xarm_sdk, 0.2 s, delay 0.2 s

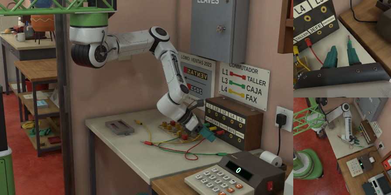R 743 -242 75, 67 -42 -62, -53 -85 0, 30. Base. Camera -308 -1335 664, 54 80 -27, 83 -56 0
arm.set_servo_cartesian([742.5, -241.7, 75.1, 179.8, -51.9, -32.0])
arm.set_gripper_position(275)
base.move(0.0, 0.0, 0.0)

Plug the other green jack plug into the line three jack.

arm.set_servo_cartesian([727.3, -260.8, 69.0, 179.8, -53.4, -35.5])
base.move(-0.1, 0.1, 0.0)
